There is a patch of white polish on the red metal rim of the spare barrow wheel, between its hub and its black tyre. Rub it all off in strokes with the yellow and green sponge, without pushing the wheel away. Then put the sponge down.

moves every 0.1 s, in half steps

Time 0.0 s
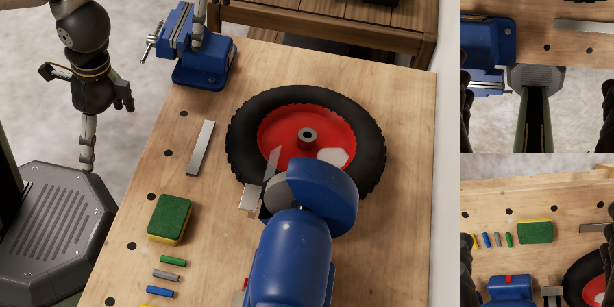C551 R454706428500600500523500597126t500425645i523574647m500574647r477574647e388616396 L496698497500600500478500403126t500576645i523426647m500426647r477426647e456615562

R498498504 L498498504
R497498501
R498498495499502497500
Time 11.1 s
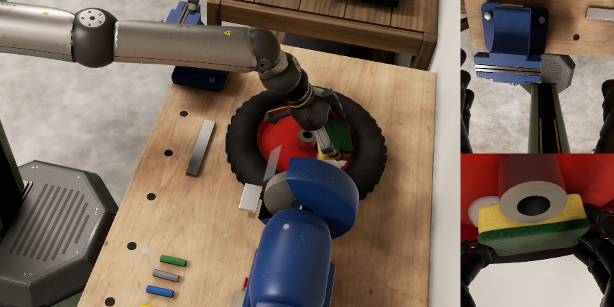C551 R564747463556582509497491600079t500450645i523547647m500547647r477545647e448676455 L494693518500600500477500403126t500576645i523426647m500426647r477426647e452608582

R491510495498512499500
R490504488501526498500i500496500
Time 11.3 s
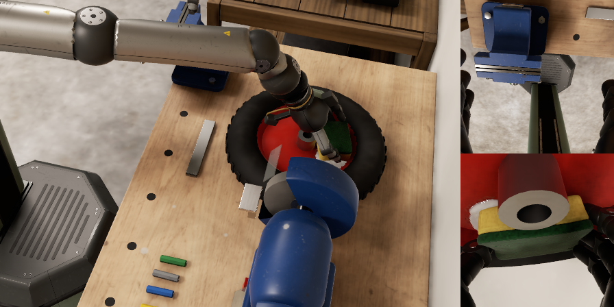C551 R563747463557582507500492600080t500450645i523547646m500548647r477545647e448677454 L493693519500600499477500403126t500576645i523426647m500426647r477426647e452608582

R489504478501548498500i500494500
R487504470501566498500i500491500
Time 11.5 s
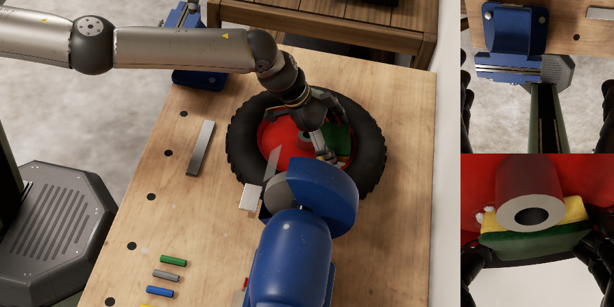C551 R563747461558582498516491598080t500451645i523547646m500548646r477545647e448678451 L494693519500600500478500403126t500576645i523426647m500426647r477426647e452608582

R483502468502580496500i500488500
R478500465503588495500e501502582 L497498501
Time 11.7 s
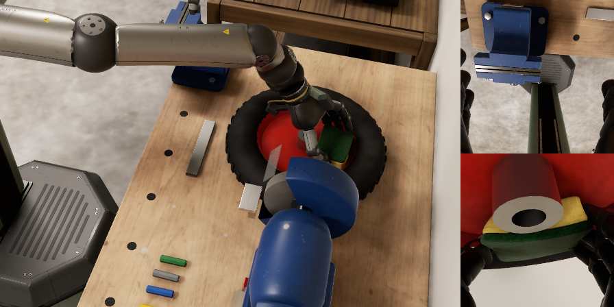C551 R562748458556581483543489590079t500451645i523545646m500548646r477545647e448678456 L494693518500600500477500403126t500576645i523426647m500426647r477426647e452608582

R470500471502584492500i500489500e499506570
R463502476504574493500i500497500e496508546
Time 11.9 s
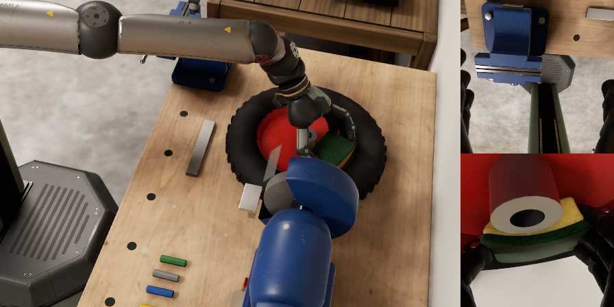C551 R561748455552581471563487577079t500451645i523542647m500548646r477545647e448678463 L494693519500600500477500403126t500576645i523426647m500426647r477426647e452608582

R468500483503556495500i500501500e496512525
R475498487502536496500i500503500e497514505
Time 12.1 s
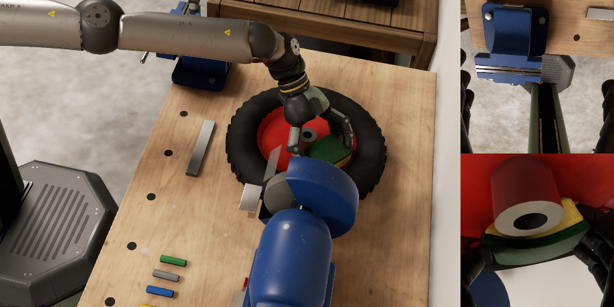C551 R558748453545580460580485559079t500451645i523541647m500548647r477545647e448679466 L494693519500600499477500403126t500576645i523426647m500426647r477426647e452608582

R488500493500506500500t500505500e500520479
R501500498497482501500t500507500e499524463
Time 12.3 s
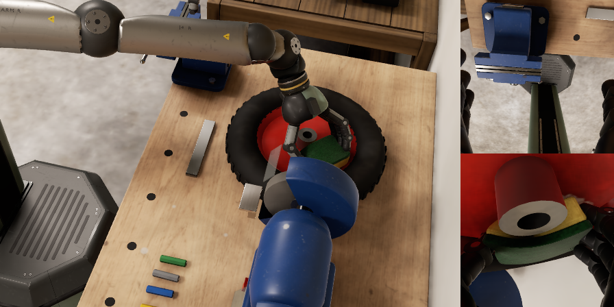C551 R557748452542580457584484552078t500452645i523545647m500548647r477545647e448681464 L494693519500600499477500403126t500576645i523426647m500426647r477426647e452608582

R512498504496458503500t500509500
R518498512496436507500t500507500
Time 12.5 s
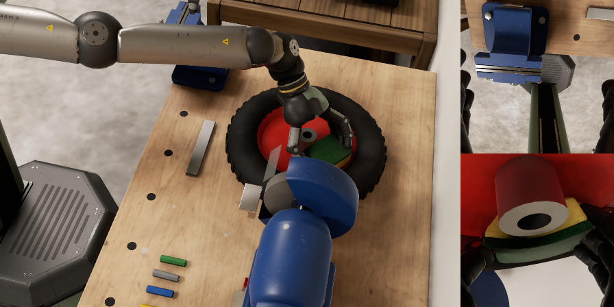C551 R558748453545580460579486560077t500453645i523546647m500548647r477545647e448683459 L494693519500600499477500403126t500576645i523426647m500426647r477426647e452608582

R518498521496422507500t500502500
R515500531497416505500t500501500i500498500
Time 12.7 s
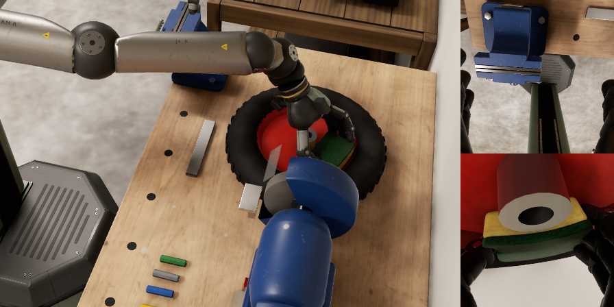C551 R561748454552581471561489579076t500454645i523545647m500548647r477545647e447684453 L494693519500600500477500403126t500576645i523426647m500426647r477426647e452608582

R510502532497418505500i500497500
R506502535498424504500t500502500
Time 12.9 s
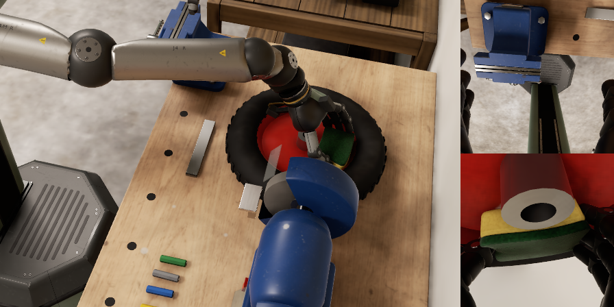C551 R563748457557581487534491593078t500452645i523544646m500547647r477545647e447683450 L494693518500600500477500403126t500576645i523426647m500426647r477426647e452608582

R500502530499442502500 L499500502
R496502520499464502500t500503500i500500501e505480537
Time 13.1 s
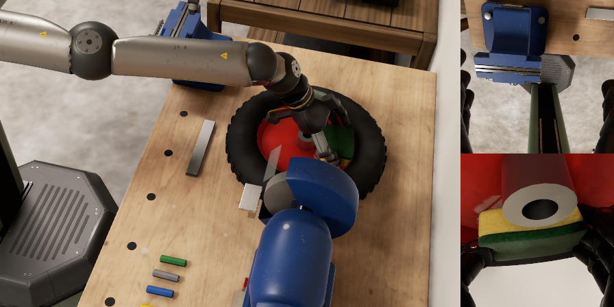C551 R564747461557582504506491599078t500451645i523542646m500546647r477544647e448680453 L494693518500600500478500403126t500576645i523426647m500426647r477426647e452608582

R494502508499492502500i500503501e501506507
R490504497500518500500i500505501e495524484
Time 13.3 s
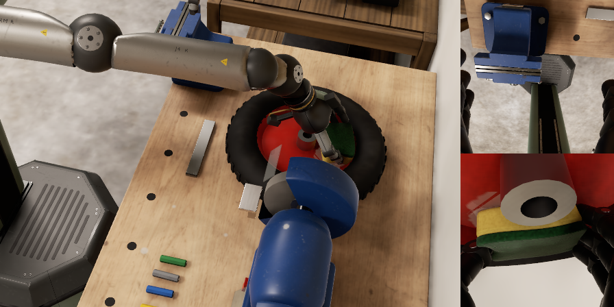C551 R565747462556582506501491600078t500450645i523541646m500546647r477544647e448680454 L494693519500600500477500403126t500576645i523426647m500426647r477426647e452609582

R490504485501544498500i500507501
R488504476502564496500i500507501
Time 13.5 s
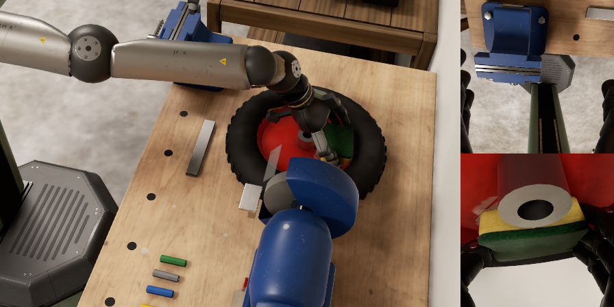C551 R564748461557582501511491599079t500450645i523545647m500547647r477545647e447683451 L494693519500600500478500403126t500576645i523426647m500426647r477426647e452608582

R484502466502580496500i500502500
R475502462501588494500i500496499
